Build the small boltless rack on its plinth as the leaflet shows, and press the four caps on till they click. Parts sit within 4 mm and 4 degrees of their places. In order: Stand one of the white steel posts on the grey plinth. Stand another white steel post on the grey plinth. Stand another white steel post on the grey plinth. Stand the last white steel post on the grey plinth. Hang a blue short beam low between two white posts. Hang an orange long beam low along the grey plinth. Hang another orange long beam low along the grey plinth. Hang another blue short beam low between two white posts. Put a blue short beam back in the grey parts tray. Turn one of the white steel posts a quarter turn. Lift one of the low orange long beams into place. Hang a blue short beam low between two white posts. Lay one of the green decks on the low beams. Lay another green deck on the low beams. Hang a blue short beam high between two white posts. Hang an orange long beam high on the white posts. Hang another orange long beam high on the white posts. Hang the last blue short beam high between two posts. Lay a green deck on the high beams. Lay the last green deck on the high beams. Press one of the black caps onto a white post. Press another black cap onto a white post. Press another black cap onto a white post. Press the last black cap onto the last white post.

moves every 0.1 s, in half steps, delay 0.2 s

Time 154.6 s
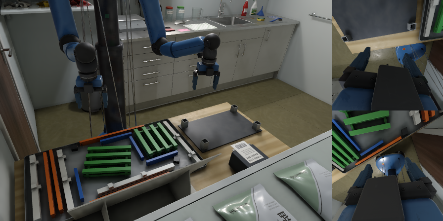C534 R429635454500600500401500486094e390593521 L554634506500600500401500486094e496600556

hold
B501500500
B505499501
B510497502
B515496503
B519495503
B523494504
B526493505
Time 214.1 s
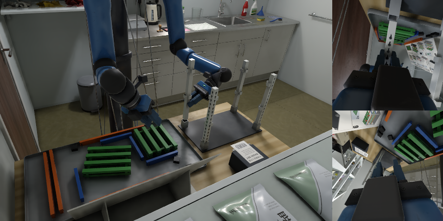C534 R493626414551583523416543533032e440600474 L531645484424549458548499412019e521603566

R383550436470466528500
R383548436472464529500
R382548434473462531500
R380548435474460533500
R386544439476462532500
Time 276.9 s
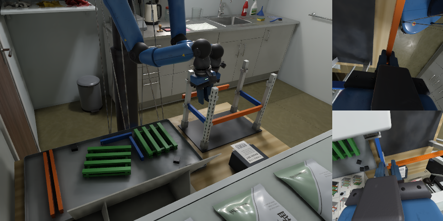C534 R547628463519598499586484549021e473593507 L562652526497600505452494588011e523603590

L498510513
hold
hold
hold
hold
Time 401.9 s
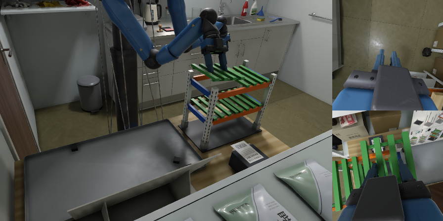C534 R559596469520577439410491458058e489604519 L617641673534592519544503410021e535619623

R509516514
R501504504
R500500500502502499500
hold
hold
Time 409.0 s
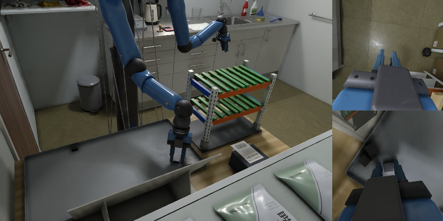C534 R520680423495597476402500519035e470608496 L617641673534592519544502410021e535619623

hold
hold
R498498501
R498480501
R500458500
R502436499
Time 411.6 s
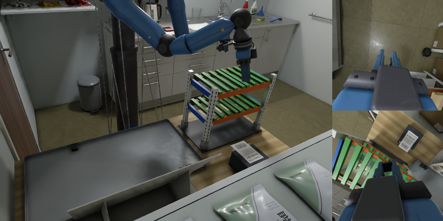C534 R589598469530595494476501403025e507578502 L617641673534592519544503410021e535619623

R538502627500452506500
R534502628499452504500
R531502625499454504500
R529504613499460503500
R522504596500466500500
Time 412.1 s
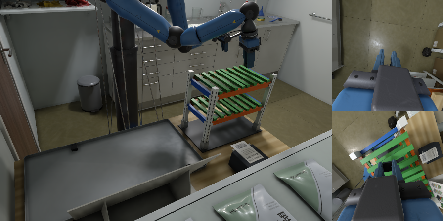C534 R600598503524597506522500403025e515573517 L617641673534592519544503410021e535619623

R515502571500474500500
R510500545499484498500
R503500520
R499500504500498500500
hold
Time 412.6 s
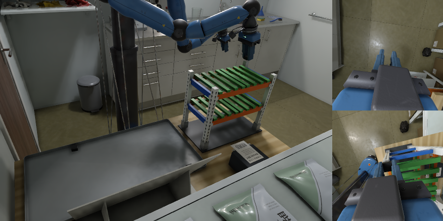C534 R605599524522597510546499411025e518570525 L617641673534592519544503410021e535619623

hold
hold
hold
hold
R500498500502498499500
R500498500504494499500
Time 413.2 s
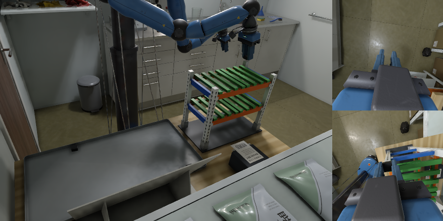C534 R605599524521597510546499411025e518570525 L617641673534592519544503410021e535619623

R500502500
R500508500
R499510503
R499510503
R500512500
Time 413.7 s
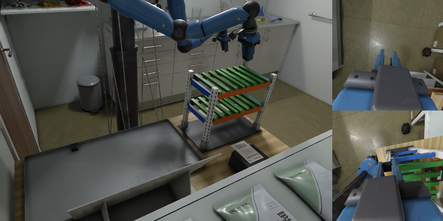C534 R605600524522597513548501413025e518570524 L617641673534592519544503410021e535619623

R500514500
R499516498
R500518500
R500516500
R498520501
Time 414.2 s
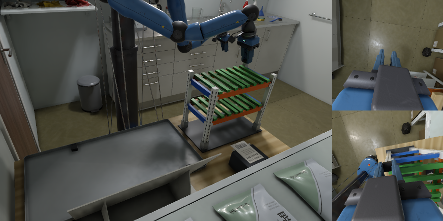C534 R605603524522597513548500412025e517572524 L617641673534592519544503410021e535619623

R498524501
hold
R499524498
R499522498501500502500
R499516498
R500508500
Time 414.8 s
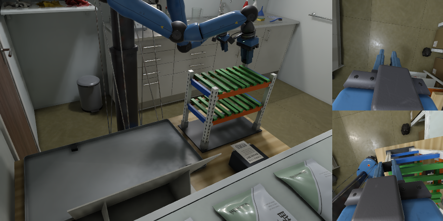C534 R605604524523597512548500412025e516572524 L617641673534592519544502410021e535619623

R500502500
R500500500
R500498500
hold
hold
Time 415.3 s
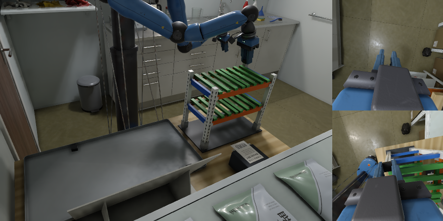C534 R605604524522597512548500412025e517572524 L617641673534592519544503410021e535619623

R498498501500500500510
hold
hold
hold
hold
hold
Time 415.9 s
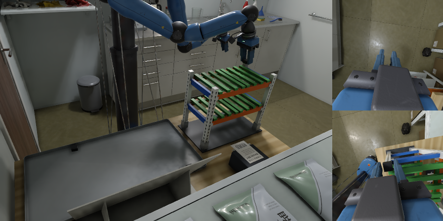C534 R605604524522597512548500412035e517572524 L617641673534592519544503410021e535619623

R500490500
R500470500
R498452490500504500500
R493442475501508502500
R484452444501518504500
R476476405504532505500
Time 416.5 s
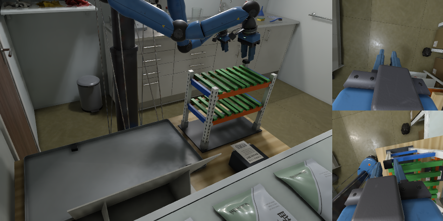C534 R605596522522597512547500412035e518568523 L617641673534592519544503410021e535619623

R469500379503542503465
R466510372501544502500
R464512373500544500500
R463514375499546498500
R462518378499546496500
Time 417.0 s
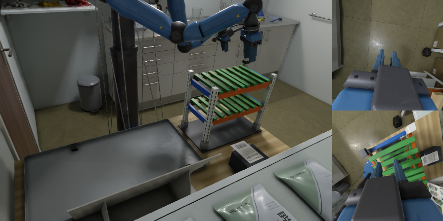C534 R598592498523597507519503402035e515570512 L617641673534592519544503410021e535619623

R460518378498546494500
R455524378498546494500
R450530382499544496500
R444540388499544498500
R440548394502542499500
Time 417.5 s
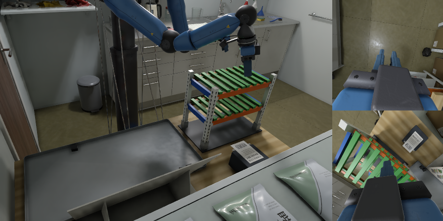C534 R586598461527596495471503404000e505577495 L617641673534592519544502410021e535619623

R435556404504540501500
R430562413505540502500
R426572421505540502500
R423578428503540503500
R421582435504540505500
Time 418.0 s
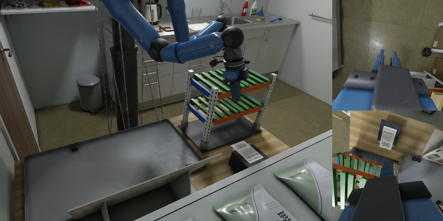C534 R570612436524596489440505420000e496583487 L617641673534592519544503410021e535619623

R421586442502540506500
R423590447499538504500
R423592453495540504500
R422594456492542503500
R424596460491542503500
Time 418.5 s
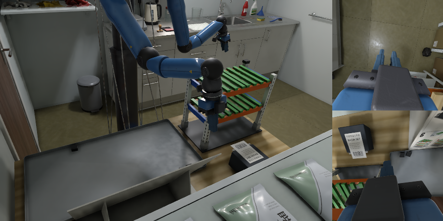C534 R548635418515598484414505449000e484591484 L617641673534592519544503410021e535619623

R432594465490538502500
R443586472490530502500
R459570481494520500500
R478550491496512499500
R493528498
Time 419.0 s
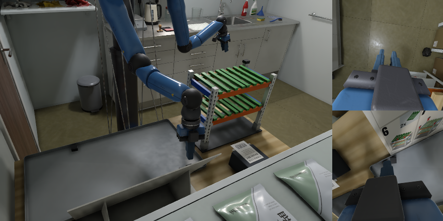C534 R528663408504596473401500484000e474599485 L617641673534592519544503410021e535619623

R498510501
R500500500
hold
hold
hold
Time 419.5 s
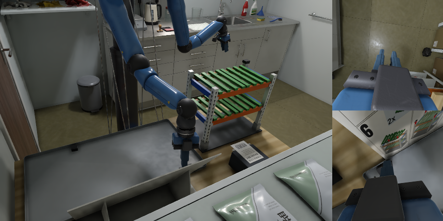C534 R526668407503596471401500488000e474599485 L617641673534592519544503410021e535619623

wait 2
R500510500
R499520498499502498500
R499524498
R499522498
R499520498498500501500
R498520501
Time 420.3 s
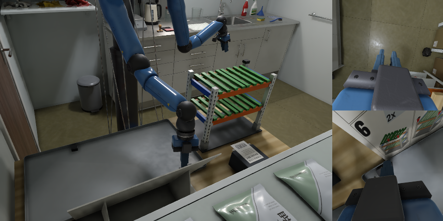C534 R526672407504596471401501489000e475598484 L617641673534592519544503410021e535619623

R499518503
R500514500
hold
R498510501
R492512507
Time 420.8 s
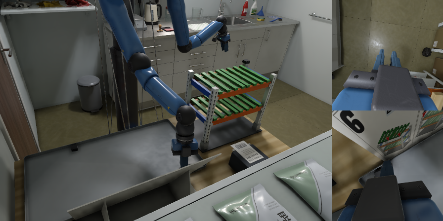C534 R526676406504595470401500489000e476596483 L617641673534592519544502410021e535619623

R483512513
R477512519
R473512520
R473512520
R476512517
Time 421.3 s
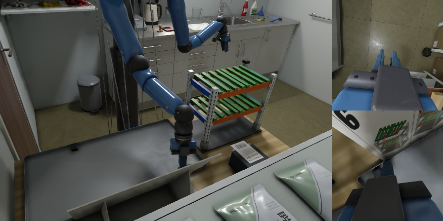C534 R524676408504595469401501489000e472602487 L617641673534592519544503410021e535619623

R484510510
R491508505
R494492502
R496470501501500502535
R500444494487500500500
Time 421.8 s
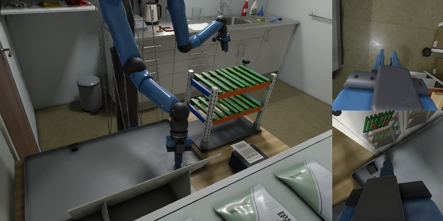C534 R520676411504595470401500489000e469605490 L617641673534592519544502410021e535619623

R502434493471498502500
R500452500459498498500
R499480509456500495500
R498508511470500494500
R497522510487500494500
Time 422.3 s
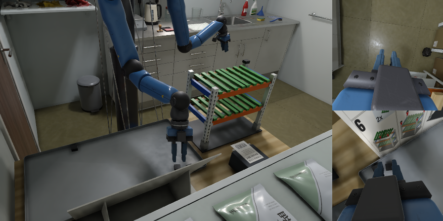C534 R520664410504588453401498488034e465611498 L617641673534592519544503410021e535619623

R498520505
R499510503
hold
hold
hold
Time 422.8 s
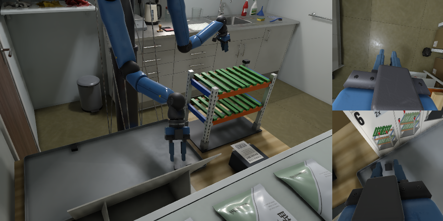C534 R520667412507581441401500488035e461615505 L617641673534592519544503410021e535619623

hold
hold
hold
R502498495500506500500
R504500492503508501500
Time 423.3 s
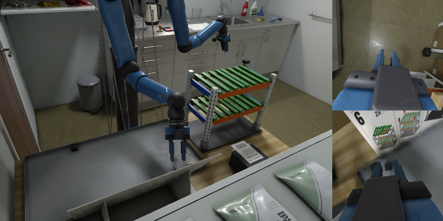C534 R520667412507581441401500488035e461615505 L617641673534592519544503410021e535619623

R504510494503506501500
R499524498500502500500
R500538500
R498548501
R500538500
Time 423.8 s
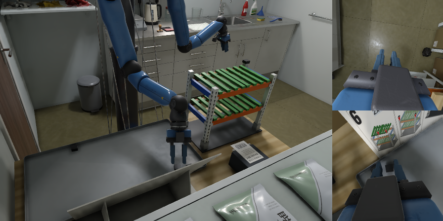C534 R520672411504581442400500492035e463613503 L617641673534592519544503410021e535619623

R500522500
R500512500
R498508501500500500465
R498504501
hold
